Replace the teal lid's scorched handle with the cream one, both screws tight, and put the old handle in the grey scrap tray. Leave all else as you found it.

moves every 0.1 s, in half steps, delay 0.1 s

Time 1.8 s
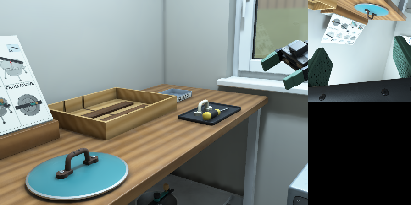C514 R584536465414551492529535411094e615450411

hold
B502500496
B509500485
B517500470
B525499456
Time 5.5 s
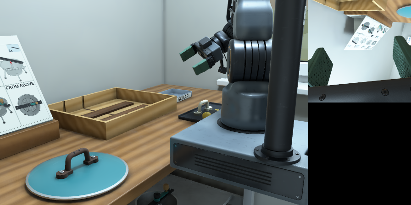C514 R531536526415551486535535413094e566450475

R503504501504500495460
R507510501508500489460
R513516503514500479460
R519524506522498469464
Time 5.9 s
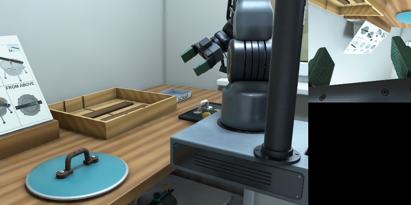C514 R532538526418556488537536414083e565449474

R525534505530496458500
R530538507534496451500
R533538508534494447500
R535538507531492446500
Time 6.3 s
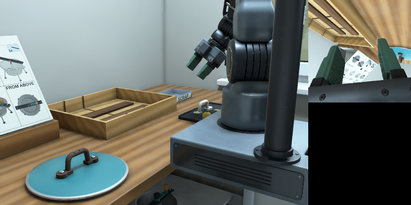C514 R538546527441581502552540425052e564447466

R535538507527492443500
R533536508525492444500
R529530508522492451500
R525524505518492460500
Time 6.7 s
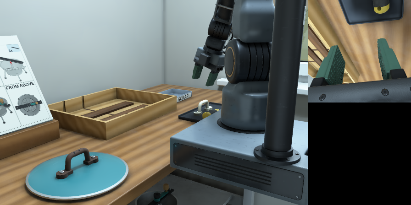C514 R546554528478596517572528436052e562446460

R518516504511494472500
R511508503507496483500
R505504502
R502502499501500497500
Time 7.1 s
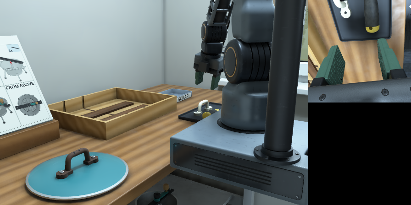C514 R549557529495597524579518442052e560446461

hold
hold
R500506500497500499500
R502516499493500499500
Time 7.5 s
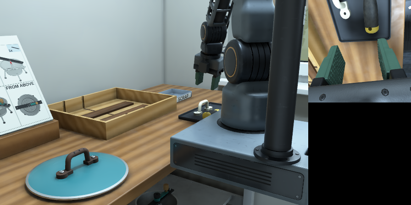C514 R549558529496597523579517441052e560446461

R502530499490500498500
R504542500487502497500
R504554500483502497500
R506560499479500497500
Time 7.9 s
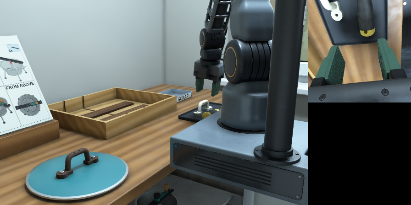C514 R550565529498599515579511439052e559448468

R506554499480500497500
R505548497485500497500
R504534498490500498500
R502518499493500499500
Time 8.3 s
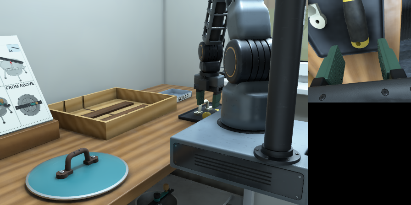C514 R551577529500600501579501439052e557454485

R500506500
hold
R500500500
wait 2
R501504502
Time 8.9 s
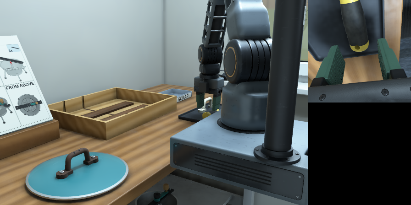C514 R551578528500600500579500439052e557455486

R502510504
R503520505
R504528507
R506534508
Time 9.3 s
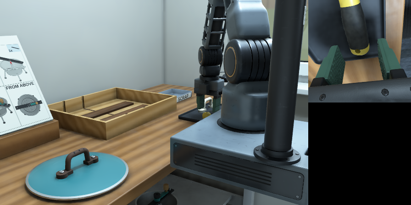C514 R551580529500600500579500439052e557456488

R505536506
R503530505
R502520504
R500514500
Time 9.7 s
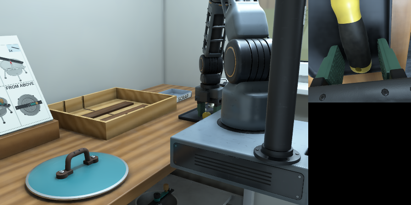C514 R552588531500600500579500439052e556461496

R500508500
hold
hold
R500502500500500500495
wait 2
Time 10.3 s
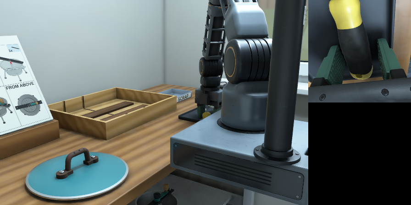C514 R553589531500600499579500439052e556462497

hold
R500502500501500502495
hold
R500502500502500499495
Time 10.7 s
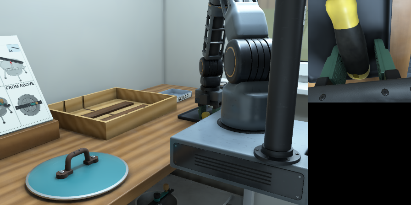C514 R553589531500600499579500438042e556462497

hold
R498502501500500500495
hold
R500502500501500502495
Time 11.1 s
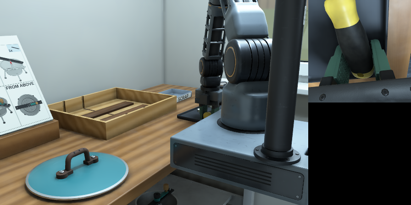C514 R553589531500600499579500438034e556462497

hold
R500502500500500500500
hold
hold
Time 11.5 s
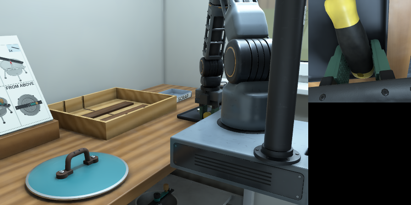C514 R553589531500600500579500438034e556462497

R496490502496504505500
R491478505488508508500
R485464510484512513500
R480452517479516520500
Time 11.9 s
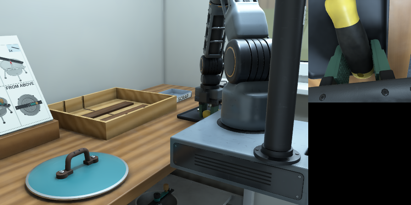C514 R552587531497600496577500436034e557461496

R478440527473524527500
R478434536470530533500
R482430545470534538500
R489428553470538542500
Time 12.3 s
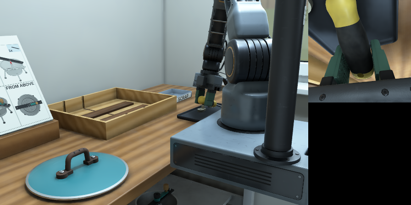C514 R546573538471593478562500421034e562461496

R502430557474540545500
R514432558475542549500
R528438555481544550500
R540444552484544553500
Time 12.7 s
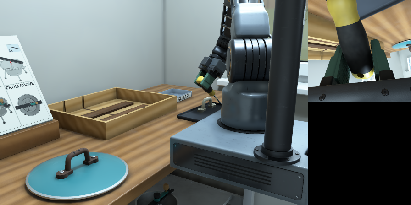C514 R547557551434571476535500406034e571466501

R550452544487546554505
R558460534491546554500
R565468521498546553500
R567476508503544550500
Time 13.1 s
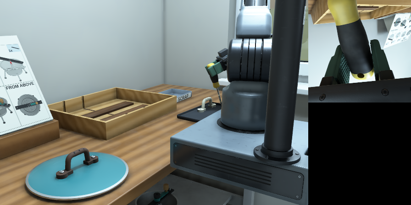C514 R557548560409542496504500400033e581470503

R564488499506542546500
R560496490508538543500
R550502483509532536500
R541504479508528529500
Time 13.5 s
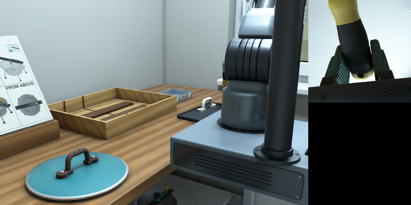C514 R571544560404507528472500404033e592474501

R530506480509522522500
R521508485508516516500
R512508489505510511500
R507508492503506505500
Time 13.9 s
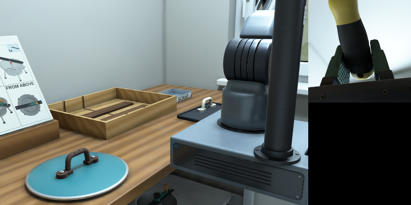C514 R579546556412487545454500411033e599478501

R503506496498502496500
R500504500492500488500
R498506501485500476500
R498506501483500466500
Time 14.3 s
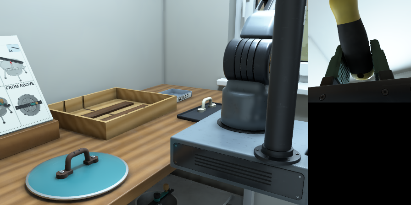C514 R580546555412490547453500412033e599477500

R498506501478500457505
R500506500475500452500
R502506499475500450505
R503506501475502450500
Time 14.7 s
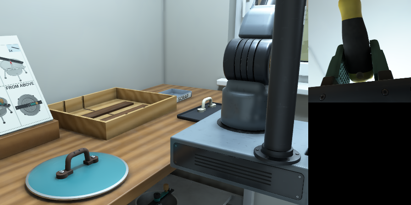C514 R579548555414524545453500412032e593467493

R503506501475502450500
R504506498475500450500
R504506498475500455500
R504504500475502456500
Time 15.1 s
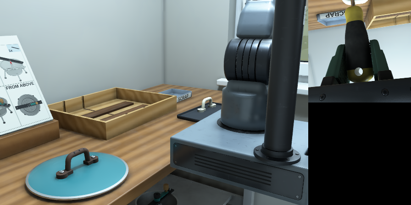C514 R580550555431562537453500412032e584458486

R504504500479502459500
R503502501483500466500
R502502499487500475500
R502502499491500482500
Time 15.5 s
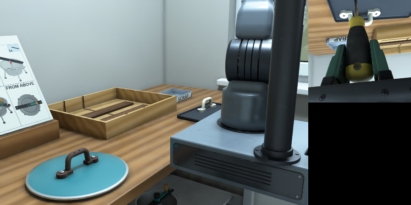C514 R580551554453585525453500412032e577454482

R500502500495500491500
R500500500
hold
hold
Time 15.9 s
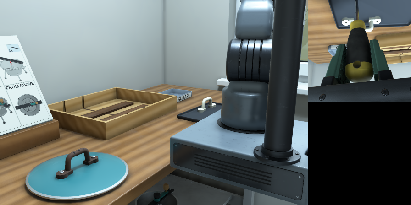C514 R581551554460589521453500412032e576454482

R500490500500500500490
R500478500
R500456500
R496438497
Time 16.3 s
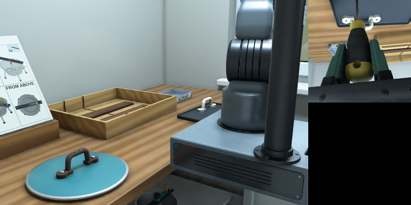C514 R581546554460589521453500412032e575453479

R483432493500498500500
R462436488501496497500
R431452475500492496500
R402472462500488496500
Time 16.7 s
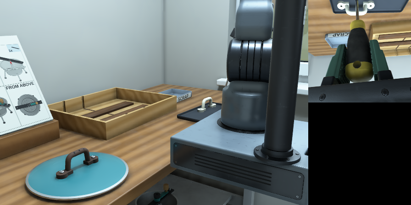C514 R575533552461590521455501411031e571449473

R384486454502484495500
R373494446502482495500
R374498438500482496500
R377498435500484496500
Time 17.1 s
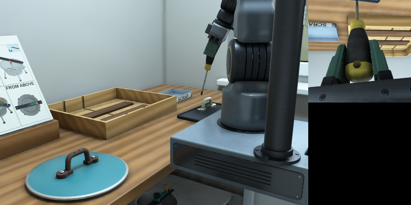C514 R546531540463592516467503405031e562446456

R379498429500484496500
R383498425500482496500
R388498420500482496500
R393498418500482496500
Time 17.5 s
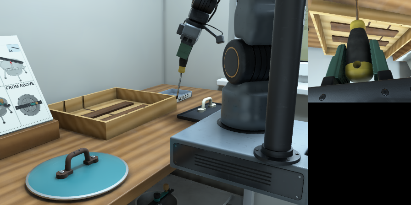C514 R523530526466593512478505402031e562445448

R397498413497482495500
R403498410497482495500
R407500406498482496500
R409500401498482496500
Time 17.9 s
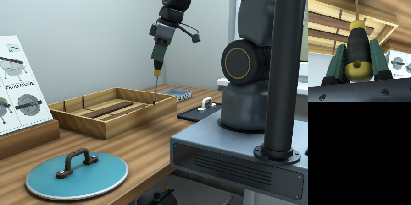C514 R499530504470595507494505400031e566445444

R414498398498482496500
R419498393497482495500
R426500390497482495500
R428500386495482496500
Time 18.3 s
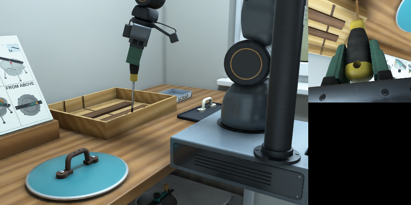C514 R482530481474596503508505400031e565445448

R433500382495484496500
R436500375495482496500
R443500374495482496500
R448502376495484496500
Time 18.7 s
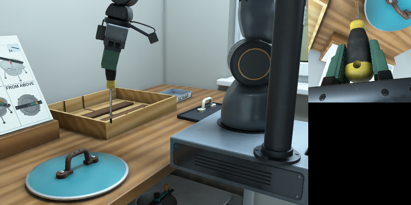C514 R470530458477597498519503402031e559445449

R458506391498486496500
R469510413498488496500
R481508445496492497500
R491508473497496499500
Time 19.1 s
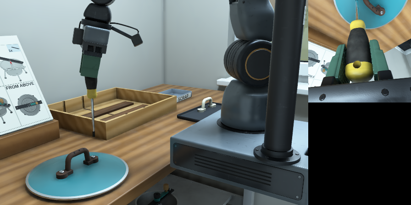C514 R462531436480598495529501404031e549446447

R495506491
hold
hold
hold
R501504502
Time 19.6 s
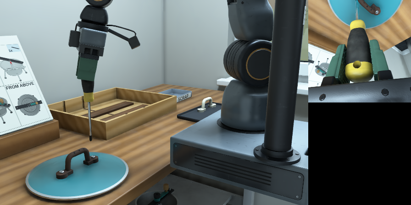C514 R461532434480598494529500404031e547447447

R499510503
R500518504
R501526506500502500500
R501530506
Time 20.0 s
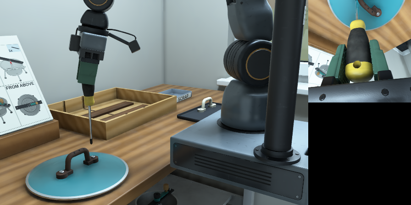C514 R461535435480598494529500404031e546447446

R502532508500502500500
R501522506
R500512504
R501506502
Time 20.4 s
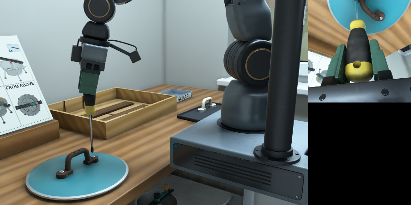C514 R461541436480598494528500404031e543448446

hold
hold
hold
R502506499
R503514501
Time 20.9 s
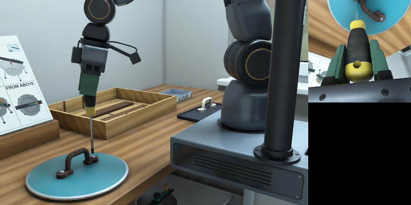C514 R461542436480598494528500404031e542448446

R501518502
R500518500500496500500
R502514499500478500500
R501514497502452499500
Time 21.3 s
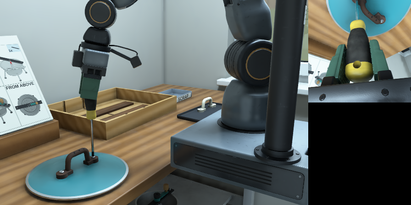C514 R462544436480598494531500405031e541448446

R503516496502424499500
R504516495502402499500
R505516497502392499500
R506516499504388498500
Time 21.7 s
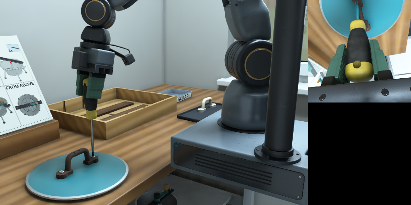C514 R462544435487598483580500440032e540448447

R508514498504386498500
R509514500504388498500
R507514501502408499500
R505514502502432499500
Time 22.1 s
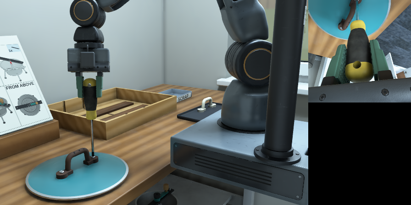C514 R463544435503598479598501518031e535450447

R503514501502462499500
R503514501502486499500
hold
hold
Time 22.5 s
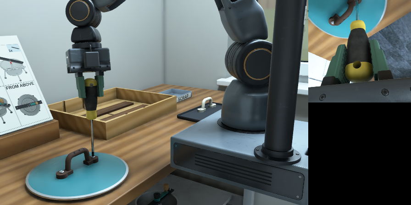C514 R464544435507598481591502541031e533451447

R500504500
R500494500504504498500
R500490500502524499500
R498490501500548500500
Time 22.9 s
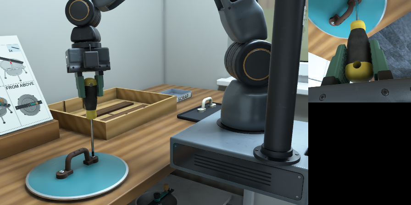C514 R464543435506598481594501533031e534451447

R496496500500578500500
R493498499498600501500
R494498501498608501500
R495498503498612501500
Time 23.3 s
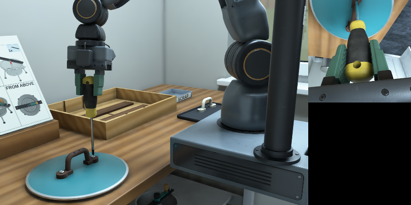C514 R463542435495598481597501475031e537449447

R495500503498612501500
R495498503498606501500
R497498504498590501500
R499500503498564501500
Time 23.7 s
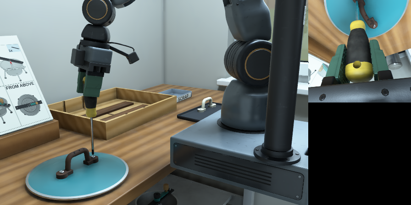C514 R462542436482598491549501413031e541448447

R501506502498534501500
R498510501
R498510501499502498500
R500508500500498500500
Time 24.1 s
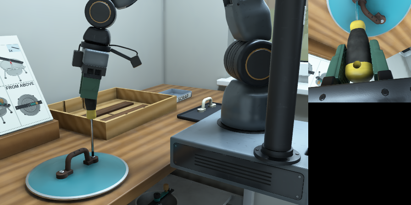C514 R461544436481598494528500404031e541448446

R502508499501478502500
R502506499502452499500
R501506497502426499500
R503506496502404499500
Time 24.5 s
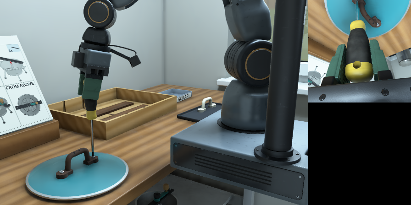C514 R462544436483598488558500418031e541448447

R505506497503394501500
R506508499504394500500
R506508499504392500500
R507508501504392498500
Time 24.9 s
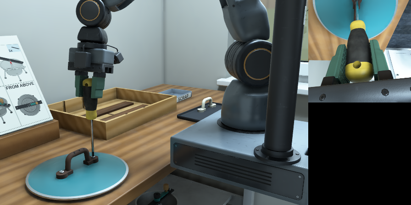C514 R463544435496598480599501485031e536450447

R507508501502392499500
R508508503502392499500
R506508504504392498500
R506508504504392498500
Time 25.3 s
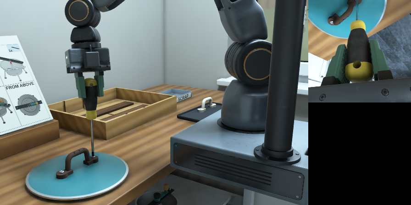C514 R464544435510598483585501553031e532451447

R505508506502394499500
R505508506502394499500
R504508507504392498500
R501508506504392498500
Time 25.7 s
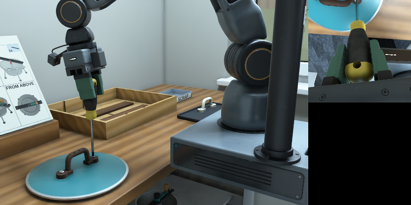C514 R465544436518598495521501598031e529453446

R501508506504394498500
R499506507504394498500
R499506507504392498500
R496506506504392498500
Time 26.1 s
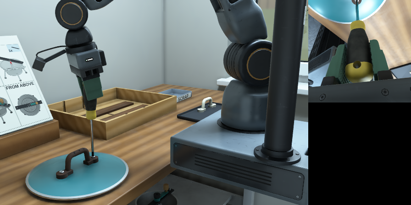C514 R464544438516598510444500583031e529453443

R496506505504392498500
R496506505504392498500
R495506503504392500500
R495506503504396500500
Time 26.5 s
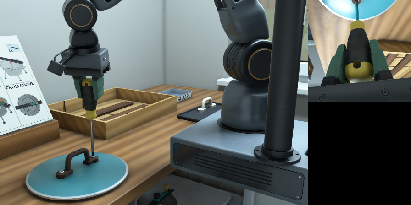C514 R463544438503598519401500517031e532451443

R494506501504414498500
R496506502502438499500
R498506501503466501500
hold
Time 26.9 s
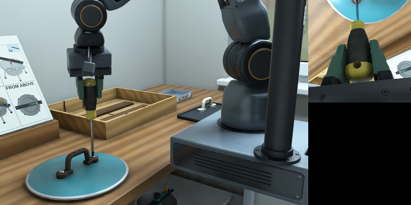C514 R463544438492598518408500460031e537450443

hold
hold
R499498503500498500500
R501492502500502500500
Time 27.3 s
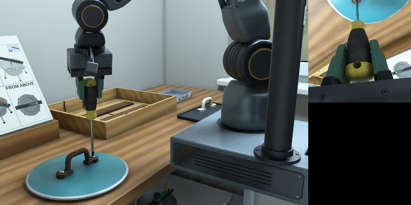C514 R462544438492598518409500459031e537450443

R501490502498522501500
R503492501498546501500
R505498502498574501500
R507500501500594500500
